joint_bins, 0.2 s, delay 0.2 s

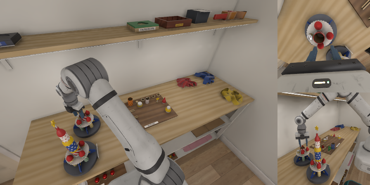R joints -27 42 88 0 51 71, 601 272 964, 0 1 -100, -71 -71 -1, 45. Torso joints 547. Camera 0 115 1586, 68 -31 -66, -42 -91 0

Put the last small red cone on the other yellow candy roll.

142 124 143 127 118 106 105 128
